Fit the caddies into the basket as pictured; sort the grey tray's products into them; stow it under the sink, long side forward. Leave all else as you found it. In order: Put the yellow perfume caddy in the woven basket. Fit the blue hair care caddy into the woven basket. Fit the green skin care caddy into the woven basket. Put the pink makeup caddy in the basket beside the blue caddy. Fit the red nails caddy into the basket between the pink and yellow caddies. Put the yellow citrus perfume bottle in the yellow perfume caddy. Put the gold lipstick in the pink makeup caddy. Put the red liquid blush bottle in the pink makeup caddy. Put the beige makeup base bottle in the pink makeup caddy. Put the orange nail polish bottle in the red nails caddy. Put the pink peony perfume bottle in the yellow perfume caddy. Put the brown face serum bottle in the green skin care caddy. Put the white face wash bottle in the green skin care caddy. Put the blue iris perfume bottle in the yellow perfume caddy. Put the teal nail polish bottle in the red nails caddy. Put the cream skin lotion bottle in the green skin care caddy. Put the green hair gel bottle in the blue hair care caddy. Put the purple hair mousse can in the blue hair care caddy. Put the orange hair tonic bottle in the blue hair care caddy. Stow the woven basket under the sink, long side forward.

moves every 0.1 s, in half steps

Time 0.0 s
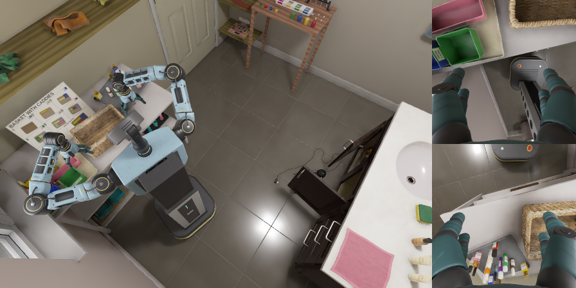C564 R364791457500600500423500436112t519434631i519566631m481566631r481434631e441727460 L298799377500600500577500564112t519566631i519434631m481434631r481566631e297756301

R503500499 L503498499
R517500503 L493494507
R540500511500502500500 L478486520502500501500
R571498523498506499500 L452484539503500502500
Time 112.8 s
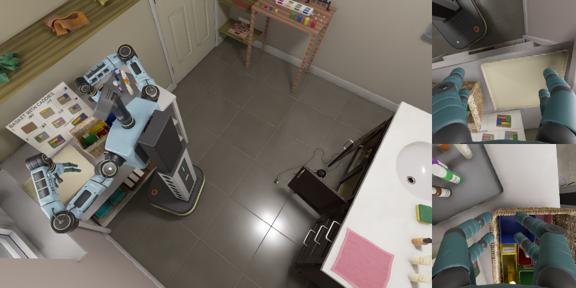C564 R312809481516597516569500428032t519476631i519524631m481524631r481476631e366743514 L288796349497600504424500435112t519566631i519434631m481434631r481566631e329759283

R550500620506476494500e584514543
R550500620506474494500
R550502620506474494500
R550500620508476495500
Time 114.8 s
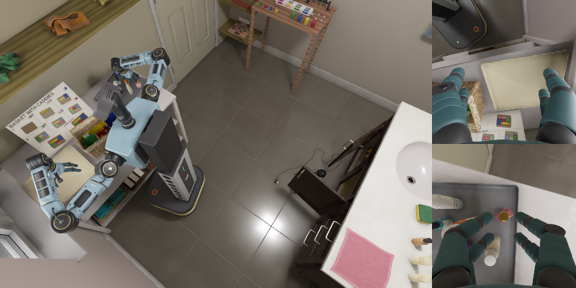C564 R338827544512594532594500465032t519476631i519524631m481524631r481476631e407761524 L288796349497600504424500435112t519566631i519434631m481434631r481566631e329759283

R501538494
R500550496
R499550497502500501500t500507500i500493500m500495500r500506500
R501534498t500513500i500487500m500488500r500512500
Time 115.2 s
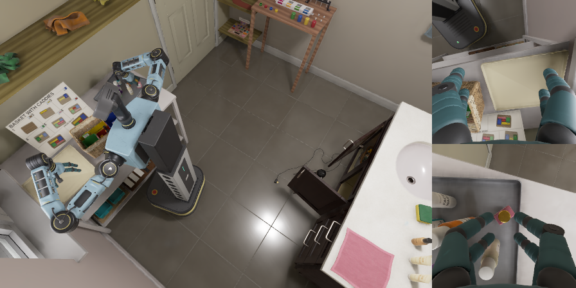C564 R337835544512594532594500465025t519479632i519521631m481522631r481479631e405762525 L288796349497600504424500435112t519566631i519434631m481434631r481566631e329759283

R503518499r500512500
Ri500494499m500493500r500505500
Rt500501499i500500499m500495500r500504500
Rt500506497i500492497m500496498r500504498
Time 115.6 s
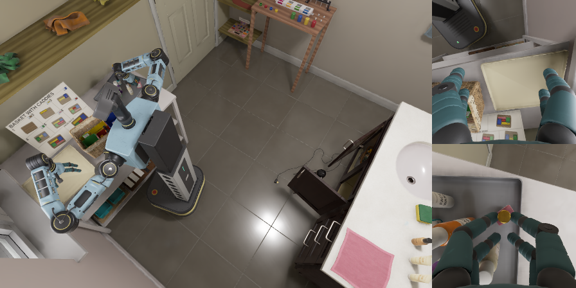C564 R338837544512594533594500465015t519485632i519517632m481512631r481487631e404762525 L288796349497600504424500435112t519566631i519434631m481434631r481566631e329759283

Rt500511495i500484494m500490495r500511495
Rt500515494i500477490m500484492r500517492
R503498499i500477490
R503488499
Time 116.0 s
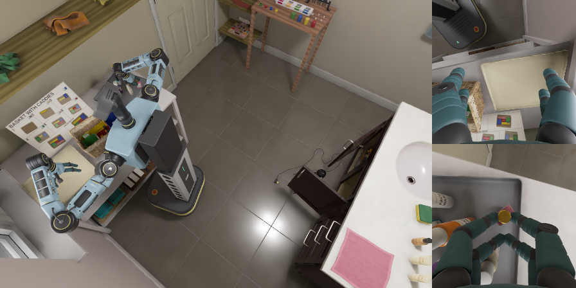C564 R338837544512594532594500465012t519486631i519515631m481506628r481495628e404762525 L288796349497600504424500435112t519566631i519434631m481434631r481566631e329759283

R501472498
R501444498
R501418498
R500394493500498500500
